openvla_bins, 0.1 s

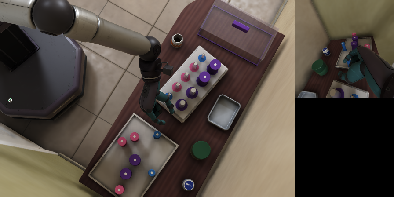R 62 58 1360, 59 58 56, -62 77 -14, 18, tips 15 24 124, 16 70 125, 6 43 74, -10 40 66, -21 39 59. Base. Camera 1463, 0 -17 -98

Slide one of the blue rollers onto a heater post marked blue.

121 136 131 127 130 132 53 128 128 128 128 128 128 128 128 128 128 128 128 128 128 128 128 128 128
